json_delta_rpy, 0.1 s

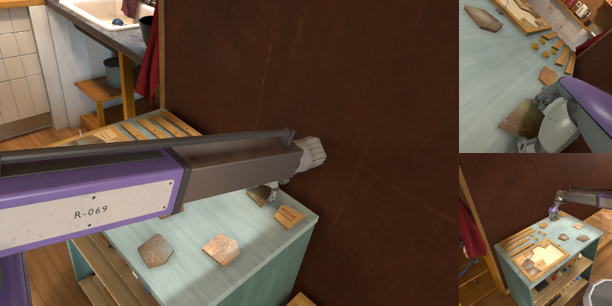R 753 222 15, 0 0 -100, -35 94 0, 55, tips 16 11 122, 23 83 123, 6 80 123, -8 30 72, -18 31 64. Base. Camera 215 -376 719, 46 67 -58, 86 -50 10

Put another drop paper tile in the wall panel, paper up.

{"arm": {"position": {"x": -0.4, "y": 0.2, "z": 11.7}, "grip": 0.44, "ring": {"ring_x": 0.2, "ring_y": 0.0, "ring_z": -1.8}}}
